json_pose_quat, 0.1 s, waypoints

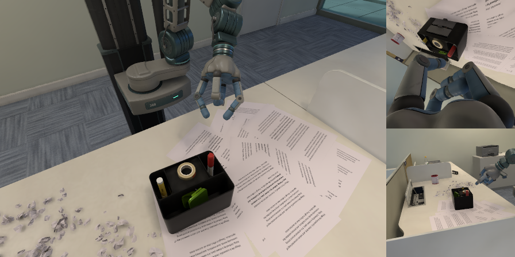R 522 73 210, 58 -49 -65, 71 69 12, 37, tips 0 -28 158, -14 0 121, 0 28 158, 23 0 95. Camera 869 -182 594, -62 32 -72, 49 87 -4
{"arm": {"position": [0.522, 0.073, 0.210], "rotation": [0.404, 0.375, 0.826, -0.114], "gripper": 0.037, "thumb": [0.000, -0.028, 0.158], "index": [-0.014, 0.000, 0.121], "middle": [0.000, 0.028, 0.158], "ring": [0.023, 0.000, 0.095]}}

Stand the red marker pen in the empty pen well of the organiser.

{"arm": {"position": [0.508, 0.085, 0.220], "rotation": [0.402, 0.377, 0.826, -0.116], "thumb": [0.000, -0.030, 0.156], "index": [-0.020, 0.000, 0.112], "ring": [0.023, 0.000, 0.099]}}
